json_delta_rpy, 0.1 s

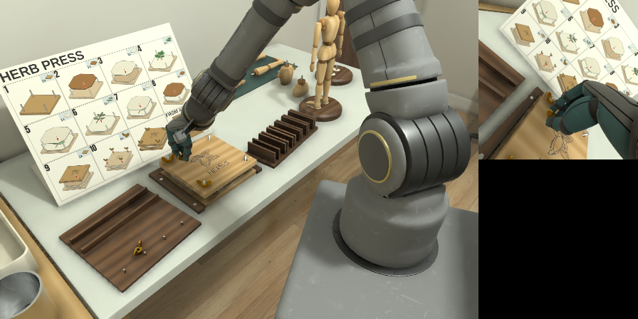R 477 -140 84, 0 0 -100, 91 -42 0, 5, tips 13 30 104, 19 47 105, 3 47 105. Base. Camera 112 434 586, 30 -73 -61, -93 -36 -2

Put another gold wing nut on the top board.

{"arm": {"position": {"x": -1.2, "y": -23.8, "z": 2.0}, "rotation": {"roll": 0.0, "pitch": 0.1, "yaw": 3.4}, "grip": 0.00}}
